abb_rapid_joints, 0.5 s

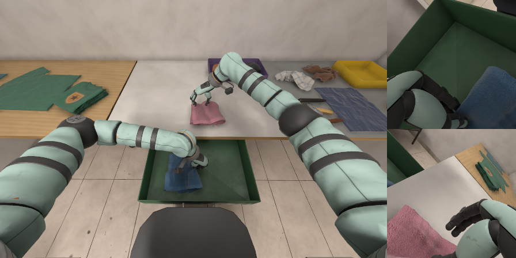R joints 78 28 -48 55 120 -88 -29, 607 -35 903, 0 0 -100, 2 100 0, 39, tips 13 13 104, 18 65 105, 3 65 105. L joints 74 33 -86 108 81 -64 20, 353 -14 763, 1 25 -97, 1 97 25, 3, tips 14 -27 105, 18 -42 105, 3 -42 104. Torso joints 215. Base. Head 0 45. Camera 157 0 1328, 58 0 -81, 0 -100 0
T_ROB_R: MoveAbsJ [78.3,27.8,-48.1,55.1,119.8,-87.8,-29.4], vmax, fine, tool0;
T_ROB_R: g_MoveTo 39.3;
T_ROB_R: Set_thumb [13.1,13.3,104.2];
T_ROB_R: Set_index [17.5,65.2,105.1];
T_ROB_R: Set_middle [3.4,65.2,105.5];
T_ROB_L: MoveAbsJ [74.2,33.3,-86.3,108.4,81.4,-64.0,20.4], vmax, fine, tool0;
T_ROB_L: g_MoveTo 3.0;
T_ROB_L: Set_thumb [13.7,-26.6,105.4];
T_ROB_L: Set_index [17.7,-42.4,105.4];
T_ROB_L: Set_middle [3.1,-42.0,104.5];
Set_torso [215.4];
Set_base [0.0,0.0,0.0];
Set_head [-0.1,45.1];

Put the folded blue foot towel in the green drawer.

T_ROB_R: g_MoveTo 39.4;
T_ROB_R: Set_thumb [13.2,13.1,104.1];
T_ROB_R: Set_index [17.5,65.0,105.1];
T_ROB_R: Set_middle [3.4,65.5,104.7];
T_ROB_L: MoveAbsJ [75.6,26.7,-86.0,103.1,81.9,-64.6,22.0], vmax, fine, tool0;
T_ROB_L: g_MoveTo 0.0;
T_ROB_L: Set_thumb [19.4,-70.8,78.7];
T_ROB_L: Set_index [14.9,-14.3,88.0];
T_ROB_L: Set_middle [4.1,-30.3,96.8];
Set_base [0.0,-0.2,0.0];
